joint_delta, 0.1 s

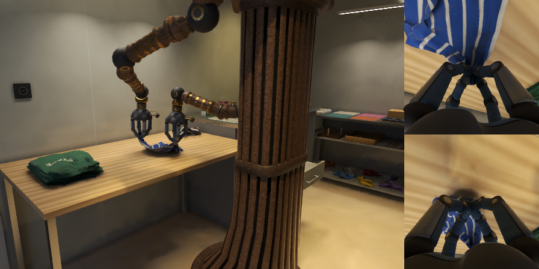R joints -74 10 48 102 -7 -105 -38, 527 27 902, 5 4 -100, 47 88 6, 1, tips 0 -12 173, 11 0 172, -2 9 172, -10 -2 171. L joints 22 71 -110 68 75 -65 37, 766 110 906, 5 3 -100, -96 27 -4, 2, tips 0 11 175, 9 2 173, 2 -10 174, -10 3 174. Torso joints 550. Base. Camera -752 1102 1319, 68 -70 -22, -71 -70 0

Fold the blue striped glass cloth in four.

R479478500536521496544499t500518487i472499478m502471477r528502478 L504513491540478492623498t500478484i469499474m498534472r533497472 B500500500
